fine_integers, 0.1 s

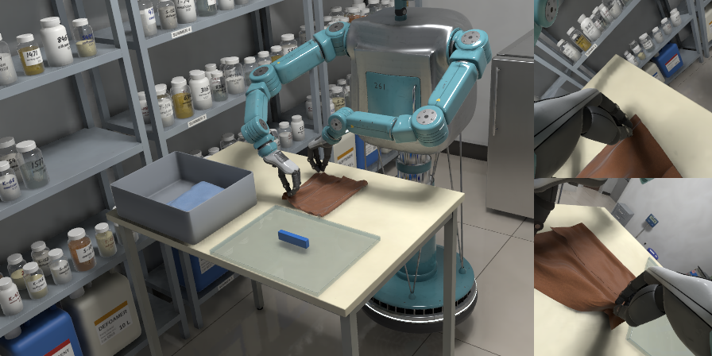R 530 -148 41, 0 -1 -100, 1 100 -1, 0, tips 16 43 122, 20 56 124, 4 53 122. L 345 -156 40, 0 -1 -100, 1 100 -1, 0, tips 15 -44 124, 21 -54 125, 4 -53 125. Base. Camera 1858 994 953, -66 -61 -44, -63 76 -12
53027,-14792,4093,-214,-31392,185,0,1561,4328,12202,1953,5627,12392,371,5300,12226,34542,-15614,4020,-169,-31410,223,0,1459,-4415,12353,2119,-5441,12522,401,-5303,12459,0,0,0

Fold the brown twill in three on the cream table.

53030,-14800,4080,-229,-31373,187,0,1866,6515,11102,1979,4066,11727,416,4925,12042,34723,-15976,3920,-164,-31418,132,888,1559,-3615,12453,2119,-5741,12521,401,-5703,12559,0,15,-1
